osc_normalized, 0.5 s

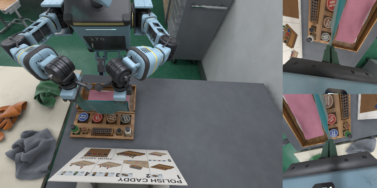R 581 -85 189, 1 -1 -100, 100 -10 1, 2. L 598 115 189, 0 0 -100, -100 9 0, 2. Base. Camera 937 153 770, -54 8 -84, 7 100 4

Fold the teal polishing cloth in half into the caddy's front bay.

[0.052, -0.036, -0.142, 0.004, -0.010, -0.025, 1.00, 0.062, -0.028, -0.149, 0.003, -0.013, -0.014, 1.00, 0.000, 0.000, 0.000]
